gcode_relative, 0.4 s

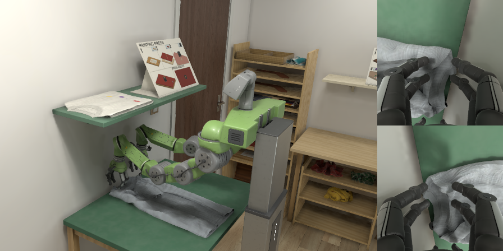R 692 -102 872, 12 0 -99, -99 6 -12, 42, tips 18 -29 147, 18 29 147, -18 29 147, -18 -29 147. L 692 95 873, 13 0 -99, 99 10 13, 38, tips 18 27 147, 18 -27 146, -18 -27 146, -18 27 147. Base. Camera -497 1480 1854, 45 -83 -33, -87 -50 5

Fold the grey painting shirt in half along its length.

T1 G91 G1 X0.5 Y0.7 Z-0.2 A0.0 B0.0 C-0.2 S41.7
T2 G91 G1 X1.8 Y0.2 Z-1.2 A0.0 B0.7 C0.2 S38.8
